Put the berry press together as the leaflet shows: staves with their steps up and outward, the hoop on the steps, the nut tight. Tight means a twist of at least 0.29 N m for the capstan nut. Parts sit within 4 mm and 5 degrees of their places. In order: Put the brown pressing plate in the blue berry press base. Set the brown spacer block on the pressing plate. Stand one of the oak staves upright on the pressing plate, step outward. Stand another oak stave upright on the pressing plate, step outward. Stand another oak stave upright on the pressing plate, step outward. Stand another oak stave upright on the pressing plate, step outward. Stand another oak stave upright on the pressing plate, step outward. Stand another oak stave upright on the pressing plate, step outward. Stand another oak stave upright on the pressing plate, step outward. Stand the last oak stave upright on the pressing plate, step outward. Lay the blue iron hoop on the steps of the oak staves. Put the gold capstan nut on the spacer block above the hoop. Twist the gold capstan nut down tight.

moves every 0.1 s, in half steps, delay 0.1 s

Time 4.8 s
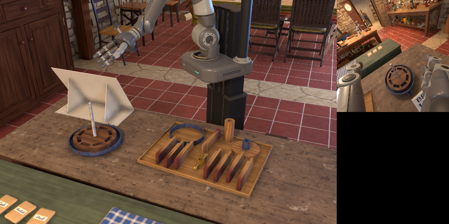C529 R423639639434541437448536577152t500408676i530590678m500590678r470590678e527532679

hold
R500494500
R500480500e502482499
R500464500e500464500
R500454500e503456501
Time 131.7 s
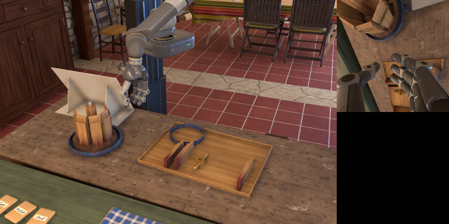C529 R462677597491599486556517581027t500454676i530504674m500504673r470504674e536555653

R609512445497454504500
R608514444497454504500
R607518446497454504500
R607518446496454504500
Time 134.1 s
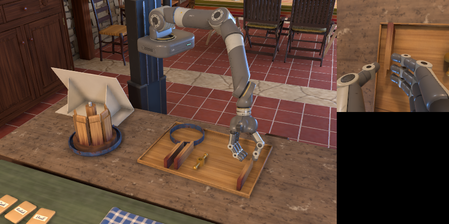C529 R574714542502594466411517543027t500454676i530504674m500504674r470504674e560601650

hold
hold
R497500499
hold
hold
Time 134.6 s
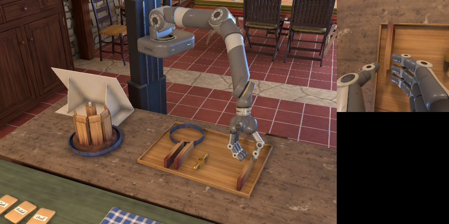C529 R574714541502594466411517543027t500454676i530504674m500504674r470504674e560601650

R502506499
R502514499
R502522499500498500500
R504528498
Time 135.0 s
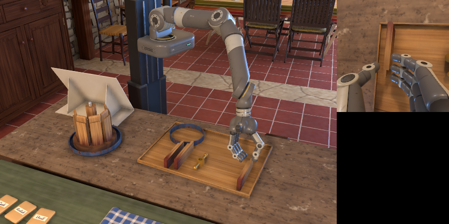C529 R574716541502594466411517542027t500454676i530504674m500504674r470504674e559603649

R502530499
R500528500
R498526501
R496524502
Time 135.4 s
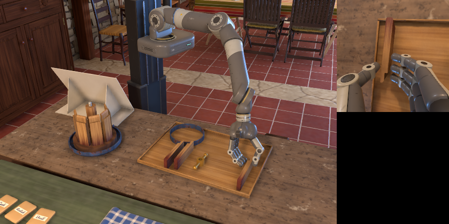C529 R574722541502594466411517542027t500454676i530504674m500504674r470504674e559608648

R495518503
R495514503
hold
hold
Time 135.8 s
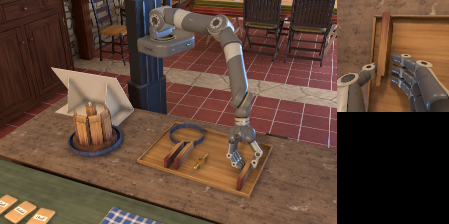C529 R573726542502594466411517542027t500454676i530504674m500504674r470504674e558609648

hold
Rt500505500m500488493
hold
Rt500505500m500489493
Rm500489493
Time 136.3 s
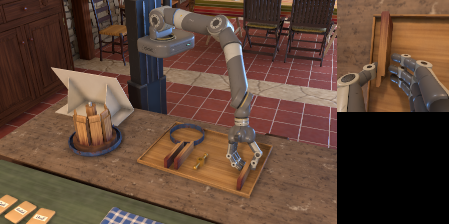C529 R573726542502594466411517542015t500457676i530504674m500495668r470504674e558609648

Rt500505500m500489493
Rt500508500m500490493
Rt500511500
Rt500514499
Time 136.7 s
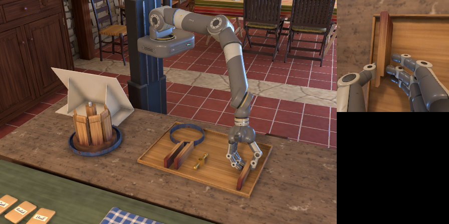C529 R573726542502594466411517542012t500457676i530504674m500492667r470504674e558609648

Rt500516498
Rt500516496
hold
hold
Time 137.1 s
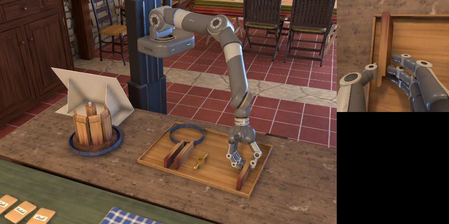C529 R573726542503594466411517542011t500460677i530504674m500495668r470504674e558609648

R500488500t500499499
R499476498t500498499m500493496
R498464496t500498499
R497456495
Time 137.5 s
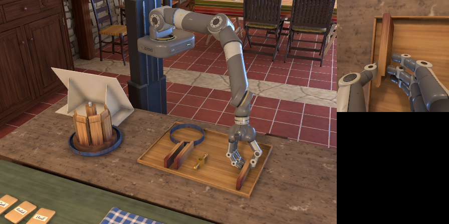C529 R573723541502594466411517542013t500456676i530504674m500492666r470504674e559606648

R496450491m500497498
R493444486m500497498
R490440480502500499500
R488436477
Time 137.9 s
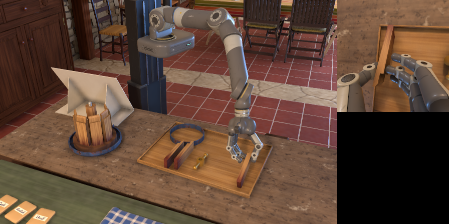C529 R572713539503594466411517542014t500455676i530504674m500492666r470504674e558600648

R486432476504500498500
R487426475
R487424478502500499500
R490426480502500499500
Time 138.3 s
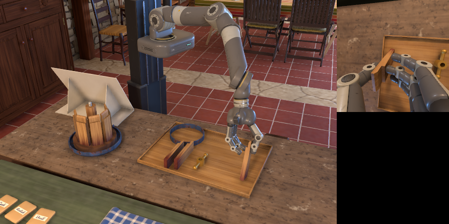C529 R569696534504595468411518542014t500455676i530504674m500492666r470504674e554592646

R490438485
R494450487502500499500
R496472493
hold
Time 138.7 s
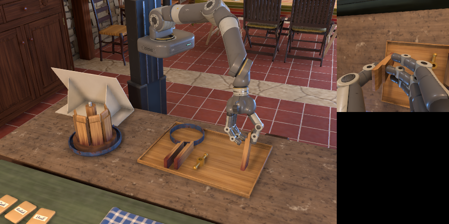C529 R568683531504595469411518542014t500455676i530504674m500492666r470504674e551588645

R500500500
hold
hold
hold
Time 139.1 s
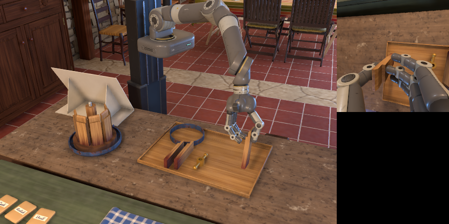C529 R568683530504595469411518542014t500455676i530504674m500492666r470504674e551588645

hold
R501500502
hold
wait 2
R479494517500504500500m500496497
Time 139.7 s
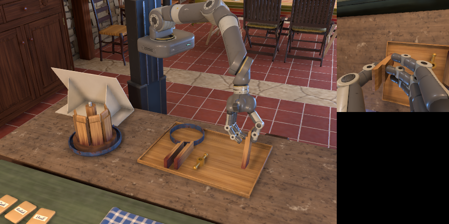C529 R568683531504595469411518542014t500455676i530504674m500492666r470504674e551588645

R455490536501510497500t500502499m500495497
R437486552500516496500t500501499
R424484563501520497500m500495497
R414482570501522497500e504434543
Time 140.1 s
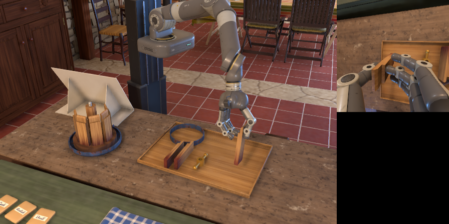C529 R559682537504595469415519548013t500454675i530504674m500491665r470504674e552579650

R409480573501524497500e496434542
R406480576501524497500e488434538
R405480574503524496500
R405480574504524498500
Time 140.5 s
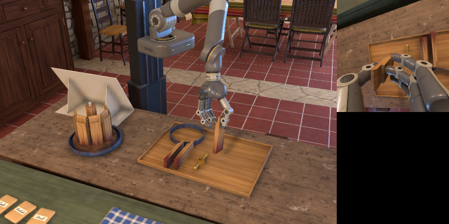C529 R536677555501595468427523564014t500454675i530504674m500490665r470504674e549559661

R407480573504524498500
R407480573503524496500
R405480574503524496500
R405480574504524498500
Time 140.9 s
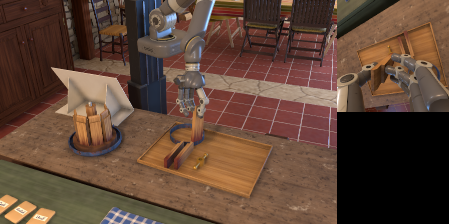C529 R518674569499595469439524575014t500453675i530504674m500490665r470504674e544550666

R406480572502524499500
R409480573502524499500
R406480572504526498500
R408480571504526498500
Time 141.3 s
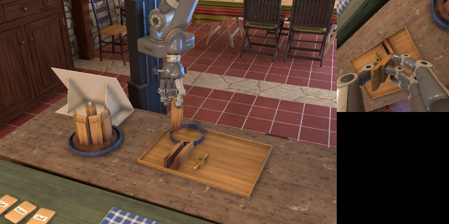C529 R495669587495595471456524586014t500453675i530504674m500490665r470504674e534538673

R408480571504524498500
R408480571502524499500
R406480572502524499500
R406480572503524496500
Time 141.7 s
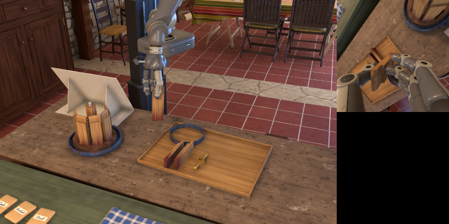C529 R474665603492596473473524593014t500453675i530504674m500490665r470504674e525531677

R405478570504524498500
R407480569502524499500
R409480568502526499500
R406482567504526498500
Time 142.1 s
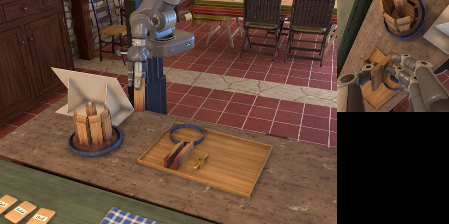C529 R456661617490596475489524597014t500453675i530504674m500490665r470504674e518527680

R404486564504524498500
R401492556503524501500
R399500548503524501500
R403512538504524498500e461528428
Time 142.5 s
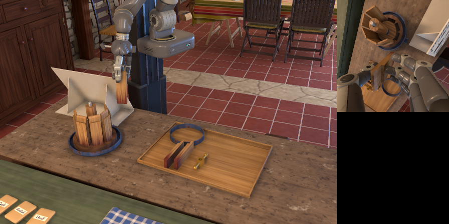C529 R435658631487597479507522597014t500453675i530504674m500490665r470504674e510525678

R407526524504524498500e464546406
R422546510503524501500e458554407
R440564501502522499500e451556415
R462576495500520500500e456558426
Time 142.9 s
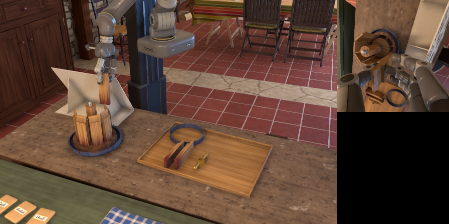C529 R413666636485598484527519594014t500453675i530504674m500490665r470504674e497537655

R480582487501516502500e468556436
R496576482501512502500
R504564480
R503548483498502501500
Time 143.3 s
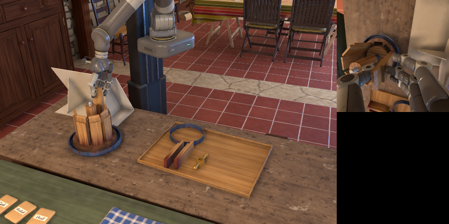C529 R409682634484598487537518591013t500453675i530504674m500490665r470504674e492547644

R500534482
R499520485
R499510489
R499504494
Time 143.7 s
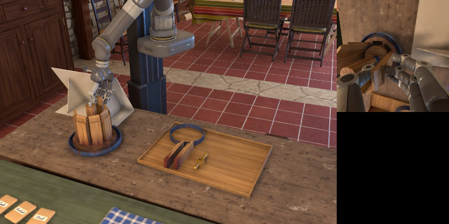C529 R409691630483598487538518591013t500453675i530504674m500490665r470504674e490553639

hold
hold
hold
Rt500506501m500499497
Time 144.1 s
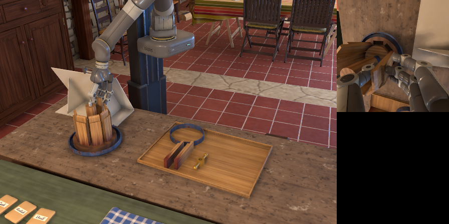C529 R409691630483598487538519591013t500453675i530504674m500490665r470504674e490554638

Rt500512501m500494494
Rt500513501
Rt500515500
Rt500517499
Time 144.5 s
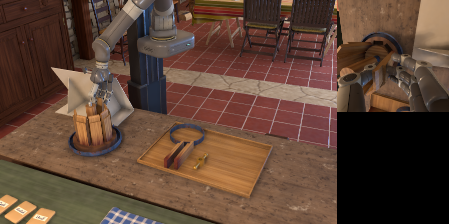C529 R409691630483598487538519591012t500458677i530504674m500493665r470504674e490554638

Rt500517497
Rt500515496
hold
hold
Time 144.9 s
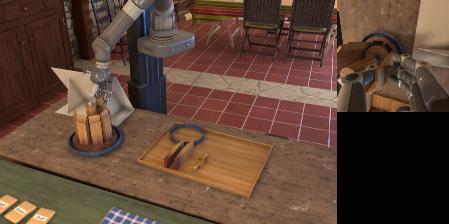C529 R409691630483598487538519591011t500461677i530504674m500496666r470504674e490554638

R500498500497500495500
R497498499494500487500
R494498501491500482500
R494498501491500482500
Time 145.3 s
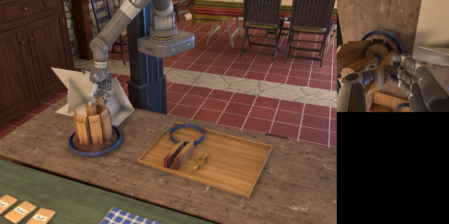C529 R408691629491598483540519590011t500461677i530504674m500495666r470504674e483553639

R497498499491500482500
R499500498492500484500
R498502501
R498506501
